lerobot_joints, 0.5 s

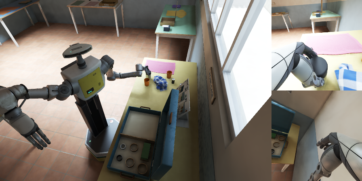R joints 49 126 -18 110 119 -76 21, 438 -512 652, 0 0 -100, 100 0 0, 104, tips 9 -10 133, 25 112 135, 7 113 135, -11 113 131. L joints -27 17 40 114 -10 -80 106, 156 752 90, 38 32 -87, 65 -76 0, 60, tips 13 -15 134, 26 -89 136, 7 -92 135, -11 -88 132. Torso joints 834. Base. Camera 1061 -474 1326, -48 51 -71, 76 64 -5
{"right_j1.pos": 49.3, "right_j2.pos": 125.7, "right_j3.pos": -17.6, "right_j4.pos": 109.9, "right_j5.pos": 119.1, "right_j6.pos": -75.6, "right_j7.pos": 21.1, "right_grip.pos": 100, "right_thumb_x.pos": 8.8, "right_thumb_y.pos": -10.0, "right_thumb_z.pos": 133.1, "right_index_x.pos": 24.9, "right_index_y.pos": 112.3, "right_index_z.pos": 134.9, "right_middle_x.pos": 6.5, "right_middle_y.pos": 112.7, "right_middle_z.pos": 135.3, "right_ring_x.pos": -11.4, "right_ring_y.pos": 113.1, "right_ring_z.pos": 131.3, "left_j1.pos": -27.0, "left_j2.pos": 17.4, "left_j3.pos": 39.6, "left_j4.pos": 113.8, "left_j5.pos": -9.6, "left_j6.pos": -80.1, "left_j7.pos": 106.2, "left_grip.pos": 58, "left_thumb_x.pos": 12.7, "left_thumb_y.pos": -14.7, "left_thumb_z.pos": 134.3, "left_index_x.pos": 25.6, "left_index_y.pos": -89.3, "left_index_z.pos": 135.7, "left_middle_x.pos": 6.8, "left_middle_y.pos": -92.0, "left_middle_z.pos": 135.4, "left_ring_x.pos": -11.3, "left_ring_y.pos": -88.0, "left_ring_z.pos": 131.7, "t1.pos": 833.7, "forward.pos": 0.0, "left.pos": 0.0, "turn_left.pos": 0.0}

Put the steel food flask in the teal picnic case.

{"right_j1.pos": 49.2, "right_j2.pos": 125.7, "right_j3.pos": -17.6, "right_j4.pos": 109.8, "right_j5.pos": 119.1, "right_j6.pos": -75.6, "right_j7.pos": 21.1, "right_grip.pos": 100, "right_thumb_x.pos": 8.8, "right_thumb_y.pos": -9.9, "right_thumb_z.pos": 133.1, "right_index_x.pos": 24.9, "right_index_y.pos": 112.2, "right_index_z.pos": 134.9, "right_middle_x.pos": 6.5, "right_middle_y.pos": 112.7, "right_middle_z.pos": 135.4, "right_ring_x.pos": -11.4, "right_ring_y.pos": 113.0, "right_ring_z.pos": 131.4, "left_j1.pos": -24.6, "left_j2.pos": 23.5, "left_j3.pos": 39.2, "left_j4.pos": 121.8, "left_j5.pos": -5.1, "left_j6.pos": -90.5, "left_j7.pos": 102.0, "left_grip.pos": 43, "left_thumb_x.pos": 15.1, "left_thumb_y.pos": -48.4, "left_thumb_z.pos": 126.4, "left_index_x.pos": 23.5, "left_index_y.pos": -68.2, "left_index_z.pos": 132.7, "left_middle_x.pos": 6.6, "left_middle_y.pos": -77.9, "left_middle_z.pos": 133.4, "left_ring_x.pos": -11.4, "left_ring_y.pos": -81.0, "left_ring_z.pos": 130.8, "t1.pos": 833.6, "forward.pos": 0.1, "left.pos": 0.1, "turn_left.pos": 0.0}
